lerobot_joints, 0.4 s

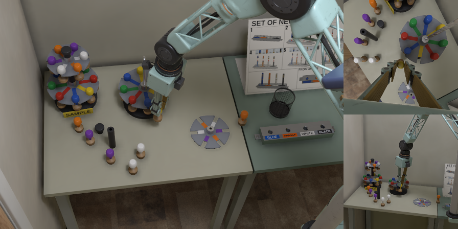R joints -49 41 107 2 26 -5, 541 597 921, 6 9 -99, 79 -62 -1, 28. Torso joints 142. Camera -424 761 2296, 55 -12 -82, -15 -99 5
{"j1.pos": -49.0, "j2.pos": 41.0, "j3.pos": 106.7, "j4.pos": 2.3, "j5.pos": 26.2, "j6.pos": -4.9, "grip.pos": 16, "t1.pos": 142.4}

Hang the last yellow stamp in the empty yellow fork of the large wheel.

{"j1.pos": -44.3, "j2.pos": 41.5, "j3.pos": 107.5, "j4.pos": 1.0, "j5.pos": 25.3, "j6.pos": -5.4, "grip.pos": 14, "t1.pos": 142.4}
